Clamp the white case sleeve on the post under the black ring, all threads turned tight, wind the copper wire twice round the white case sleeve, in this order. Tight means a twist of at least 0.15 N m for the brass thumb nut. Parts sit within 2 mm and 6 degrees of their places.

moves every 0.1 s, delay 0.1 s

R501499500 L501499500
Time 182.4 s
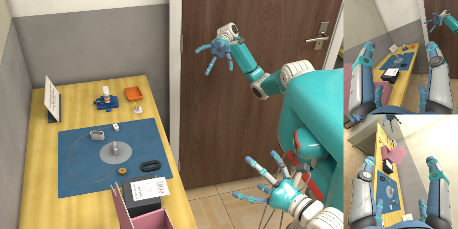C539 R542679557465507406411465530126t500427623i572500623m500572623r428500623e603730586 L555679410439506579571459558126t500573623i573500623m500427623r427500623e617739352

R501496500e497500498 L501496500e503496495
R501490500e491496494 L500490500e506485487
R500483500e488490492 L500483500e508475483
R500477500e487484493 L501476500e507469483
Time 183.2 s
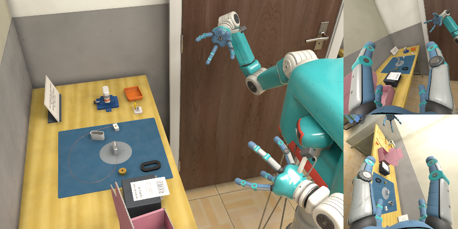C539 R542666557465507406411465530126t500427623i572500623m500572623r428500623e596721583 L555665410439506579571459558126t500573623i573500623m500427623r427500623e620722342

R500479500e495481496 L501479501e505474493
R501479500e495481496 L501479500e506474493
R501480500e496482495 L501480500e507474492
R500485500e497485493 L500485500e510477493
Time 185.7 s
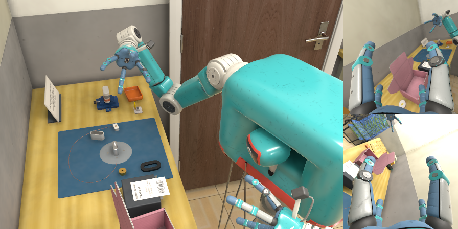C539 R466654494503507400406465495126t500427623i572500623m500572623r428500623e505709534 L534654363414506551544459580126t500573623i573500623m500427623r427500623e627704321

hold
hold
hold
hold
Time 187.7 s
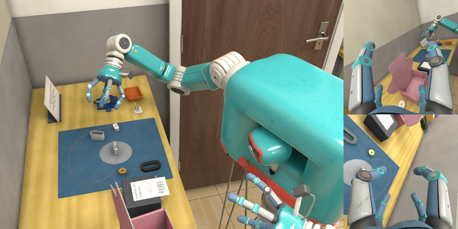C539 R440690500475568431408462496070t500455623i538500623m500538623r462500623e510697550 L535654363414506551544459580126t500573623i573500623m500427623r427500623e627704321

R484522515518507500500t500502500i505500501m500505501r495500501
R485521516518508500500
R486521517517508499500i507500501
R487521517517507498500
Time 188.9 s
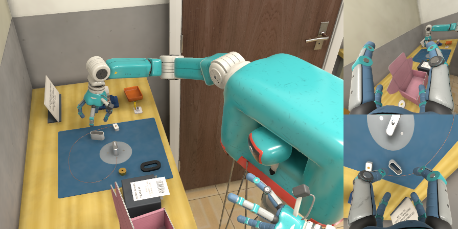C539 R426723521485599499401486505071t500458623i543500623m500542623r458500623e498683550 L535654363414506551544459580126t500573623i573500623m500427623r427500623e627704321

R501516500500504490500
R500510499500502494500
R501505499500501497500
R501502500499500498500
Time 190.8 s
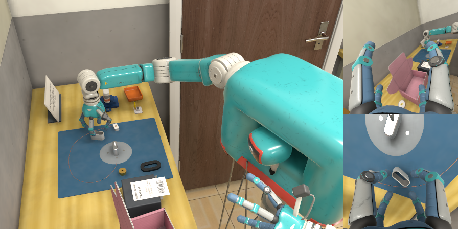C539 R427735521499600500401499511057t500463622i535500622m500534622r466500622e495686546 L535654363414506551544459580126t500573623i573500623m500427623r427500623e627704321

R500512500
R501508501
R500504501e501506497
hold
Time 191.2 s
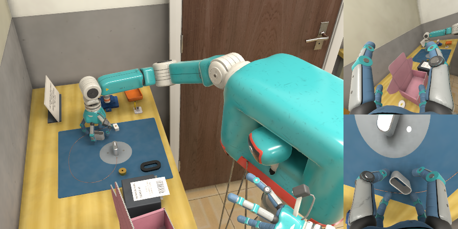C539 R426741521498600500401498511066t500460623i540500623m500540623r460500623e496689545 L535654363414506551544459580126t500573623i573500623m500427623r427500623e627704321

hold
hold
R501499500t500505500i495500500m500495500r505500500
hold
Rt500505500i495500500m500495500r505500500
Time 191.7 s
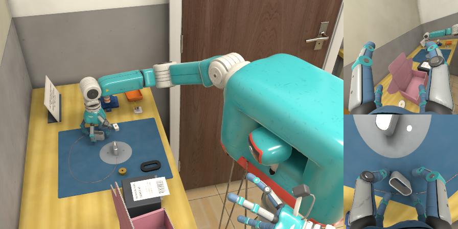C539 R426742521498600500401498511064t500461623i539500623m500539623r461500623e496689545 L535654363414506551544459580126t500573623i573500623m500427623r427500623e627704321

Rt500506500i495500500m500495500r505500500
Rt500506500i495500500m500495500r505500500
Rt500506500i495500500m500495500r505500500
Rt500500499i495500500m500499500r505500500
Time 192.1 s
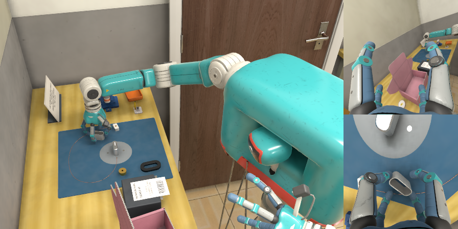C539 R426742521498600500401498511052t500468624i532500623m500534623r468500623e496689545 L535654363414506551544459580126t500573623i573500623m500427623r427500623e627704321

Ri495500500m500500499r505500500
Ri495500500r505500500
Ri495500500r505500500
Ri495500500r505500500
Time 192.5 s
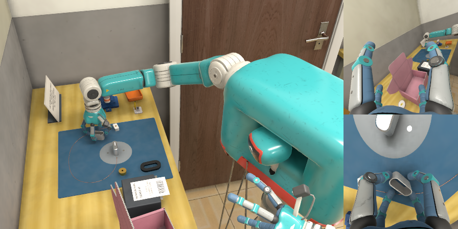C539 R426742521498600500401498511053t500468623i527500623m500534623r473500623e496689545 L535654363414506551544459580126t500573623i573500623m500427623r427500623e627704321

Rt500499500i495500500r505500500
Ri495500500m500500501r505500500
Ri495500500r505500500
Ri495500500r505500500
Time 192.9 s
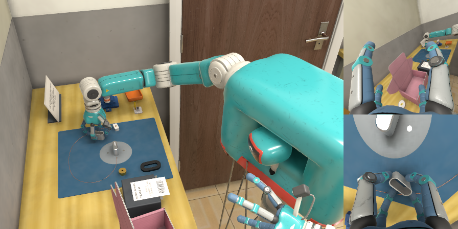C539 R426742521498600500401498511054t500467623i521500623m500534623r479500623e496689545 L535654363414506551544459580126t500573623i573500623m500427623r427500623e627704321

Ri495500500r505500500
Ri495500500r505500500
Ri495500500r506500500
Rt500501500i497500498m500495499r504500498
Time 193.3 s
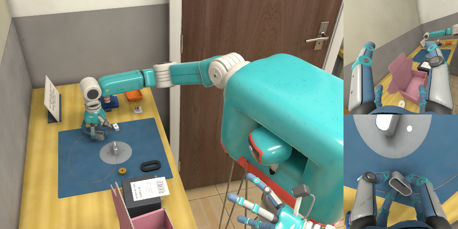C539 R426742521498600500401498511054t500467623i517500624m500534624r483500624e496689545 L535654363414506551544459580126t500573623i573500623m500427623r427500623e627704321

Rt500505499i492500496m500490497r508500495
Rt500509498i487500493m500485496r513500493
Ri486500493m500486496r513500493
hold
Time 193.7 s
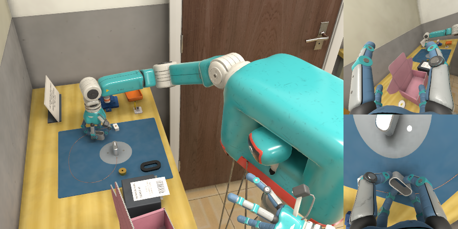C539 R426742521498600500401498511050t500469623i516500623m500532623r485500623e496689545 L535654363414506551544459580126t500573623i573500623m500427623r427500623e627704321

hold
R501493499
R503487498500501500500
R504484498500505500500
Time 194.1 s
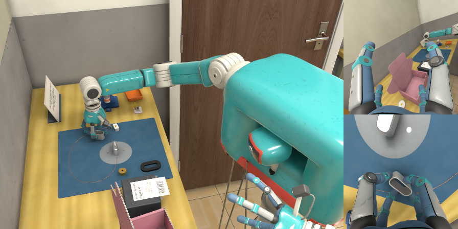C539 R427739520498600500401498512050t500469623i516500623m500532623r485500623e496688546 L535654363414506551544459580126t500573623i573500623m500427623r427500623e627704321

R504485497500510500500
R504484496500514500500
R504483496500516500500
R505483495499517500500
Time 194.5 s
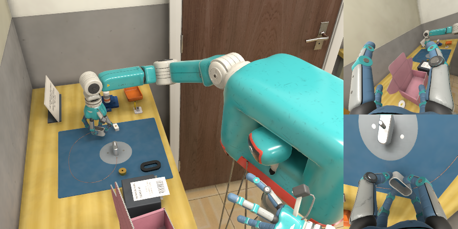C539 R429733519498600500405498531050t500469623i516500623m500532623r485500623e496687547 L535654363414506551544459580126t500573623i573500623m500427623r427500623e627704321

R507484494499517500500
R508485493500518500500e501493505
R509486492500518499500e500486508
R511489491500517499500e501487508
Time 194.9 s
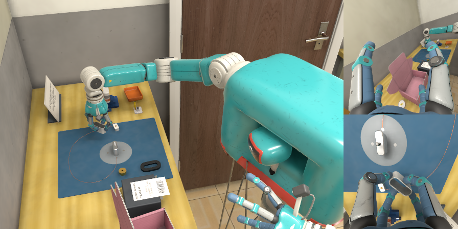C539 R432727516499600500416499555050t500469623i516500623m500532623r485500623e496684549 L535654363414506551544459580126t500573623i573500623m500427623r427500623e627704321

R511491490500517500500e502490507
R512494489499518500500e502491506
R513496488499518500500e502495504
R513497488500517500500e502495504
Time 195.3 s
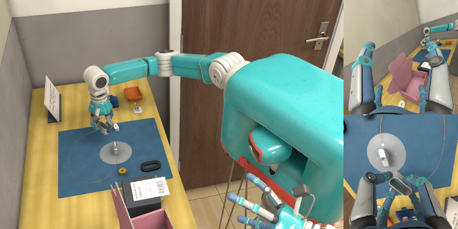C539 R437724511499600500434500575050t500469623i516500623m500532623r485500623e497680551 L535654363414506551544459580126t500573623i573500623m500427623r427500623e627704321

R513497488500517500500e502495504
R513498488500518500500e502499502
R513499488499518500500
R511499489499516500500
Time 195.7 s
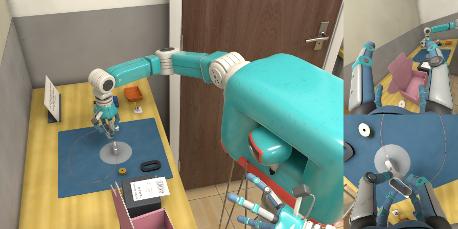C539 R442724506499600500453499588050t500469623i516500623m500532623r485500623e498679552 L535654363414506551544459580126t500573623i573500623m500427623r427500623e627704321

R510500490500514500500e500500500
R509501492500512500500e499494502
R507501494500509500500t500508497r512500494e500495502
R505501496500506499500
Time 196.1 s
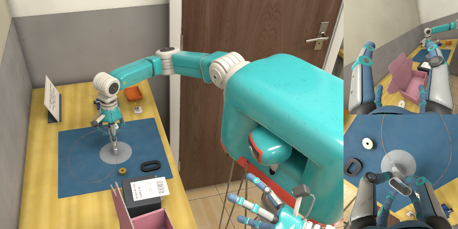C539 R446725502499600500472500596050t500469623i516500623m500532623r485500623e498678553 L535654363414506551544459580126t500573623i573500623m500427623r427500623e627704321

R503500497500504500500
R502502498
R501503500
hold
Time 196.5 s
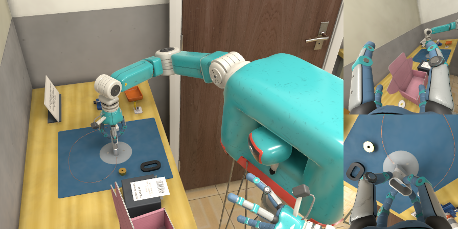C539 R447726501499600500476500597050t500469622i516500623m500532623r485500623e498679553 L535654363414506551544459580126t500573623i573500623m500427623r427500623e627704321

hold
R501500500
hold
hold
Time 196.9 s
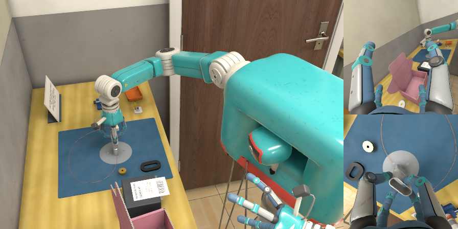C539 R447727501499600500476500597050t500469622i516500623m500532623r485500623e499679553 L535654363414506551544459580126t500573623i573500623m500427623r427500623e627704321

hold
R500500500
R500502500500501500500
R500504500
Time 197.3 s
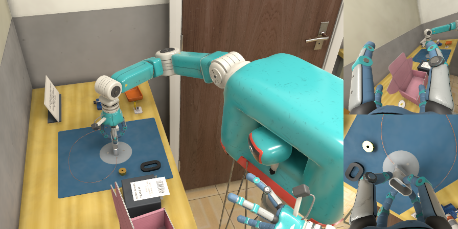C539 R447727501499600500476500597050t500469622i516500623m500532623r485500623e499680552 L535654363414506551544459580126t500573623i573500623m500427623r427500623e627704321

R500504500
R500504500
R500504500
R500505500
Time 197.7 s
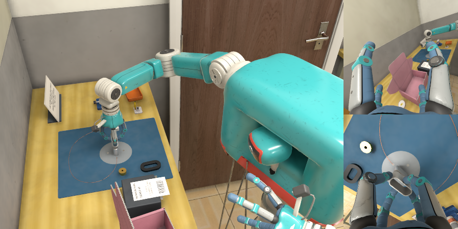C539 R447730501499600500477500597050t500469622i516500623m500532623r485500623e499681552 L535654363414506551544459580126t500573623i573500623m500427623r427500623e627704321

R501505500
R501504500
R500504500
R500505500
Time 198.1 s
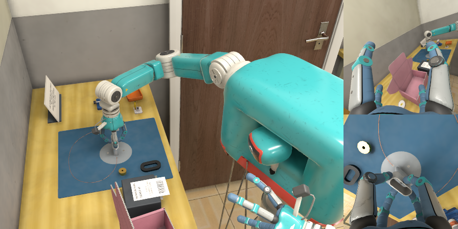C539 R447732500499600500477500597050t500469622i516500623m500532623r485500623e499682552 L535654363414506551544459580126t500573623i573500623m500427623r427500623e627704321

R501505500
R501504501
R501504501
R500505500
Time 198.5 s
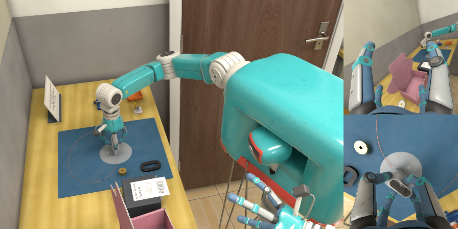C539 R447735501499600500477500597050t500469622i516500623m500532623r485500623e499683552 L535654363414506551544459580126t500573623i573500623m500427623r427500623e627704321

R500505500
R501504500
R501504500
R501504500
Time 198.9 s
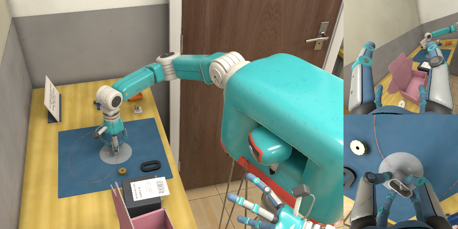C539 R447737501499600500477500597050t500469622i516500623m500532623r485500623e500684551 L535654363414506551544459580126t500573623i573500623m500427623r427500623e627704321

R501504500
R501505500
R501505500
R501505500
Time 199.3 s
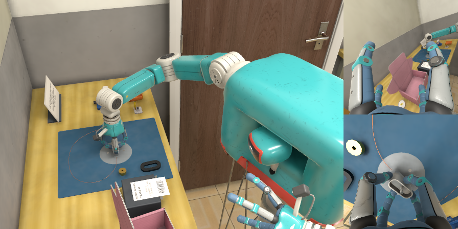C539 R447740501499600500477500597049t500469622i516500623m500532623r485500623e500685551 L535654363414506551544459580126t500573623i573500623m500427623r427500623e627704321

R501504500
R501504500
R501504500
hold
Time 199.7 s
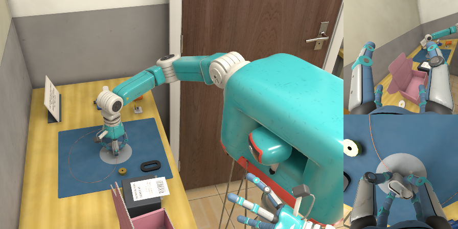C539 R447742501499600500477500597049t500469622i516500623m500532623r485500623e500686551 L535654363414506551544459580126t500573623i573500623m500427623r427500623e627704321

hold
Rt500507498i488500494m500487496
Rt500503499i494500497m500494498r506500497
Rt500499500i500500501m500500501r499500500
Rt500498500i501500500m500501500r498500500
Rt500497500i502500500m500502500r497500500
Rt500496500i503500499m500503499r496500500
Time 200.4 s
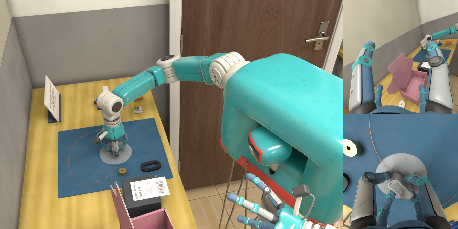C539 R447742501499600500477500597053t500467622i518500624m500534623r483500623e500686551 L535654363414506551544459580126t500573623i573500623m500427623r427500623e627704321

Rt500491500i514500499m500509499r486500500
Rt500484501i528500500m500516500r472500501
Rt500481501i530500500m500519500r470500500
Rt500488501m500512501
